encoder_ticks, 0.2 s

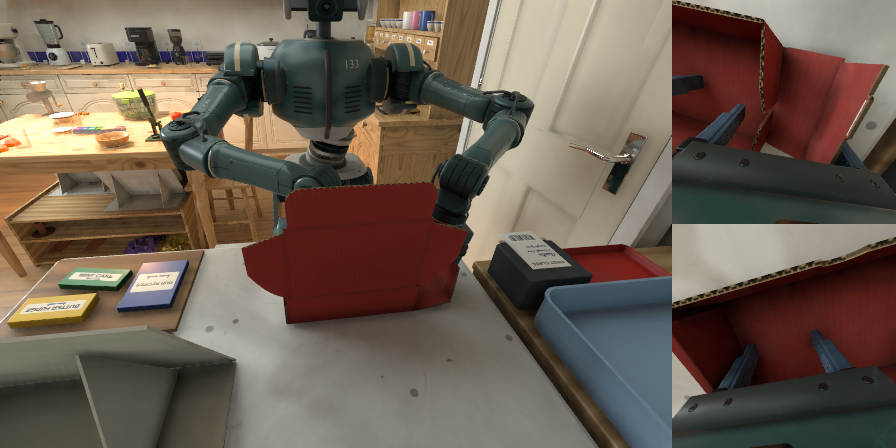R joints 77 16 -85 73 -103 87 -123, 526 -56 15, 1 0 -100, 0 100 0, 75. L joints 82 32 -91 78 -86 75 -135, 537 134 32, -1 -21 -98, -1 98 -21, 103. Torso joints 382. Base. Camera 981 -83 448, -83 10 -54, 12 99 1
2921,2229,1081,2875,878,3041,643,75,2984,2417,1010,2934,1071,2905,507,103,382,0,0,2048

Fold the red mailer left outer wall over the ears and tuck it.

2903,2224,1071,2859,870,3022,635,75,2987,2426,1031,2954,1075,2879,529,105,380,0,0,2048
